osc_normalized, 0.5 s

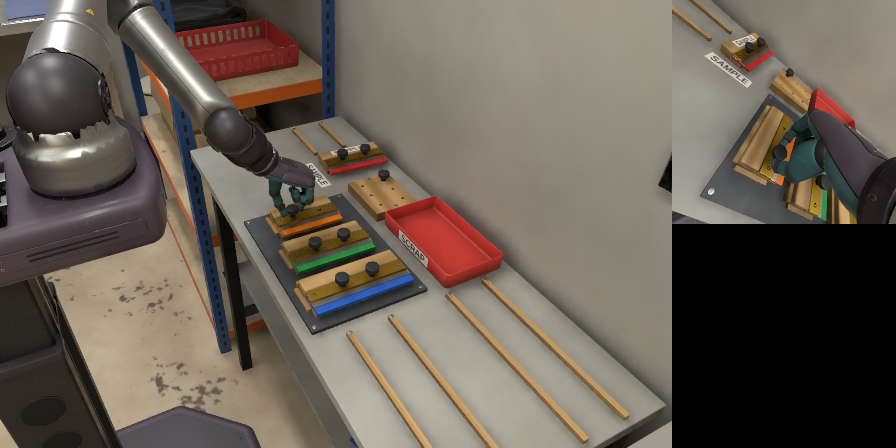R 408 103 907, 0 0 -100, 100 0 0, 12, tips 15 27 125, 15 62 125, 7 45 70, -10 41 62, -21 41 56. Base. Camera 76 -731 1552, 36 71 -61, 89 -46 0

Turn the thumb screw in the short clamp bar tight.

[0.000, 0.000, 0.000, 0.000, 0.000, 0.000, 0.71, -0.093, -0.044, 0.012, 0.074, 0.039, 0.011, 0.000, 0.000, 0.000, 0.000, 0.000, 0.000, 0.000, 0.000, 0.000, 0.000, 0.000, 0.000]
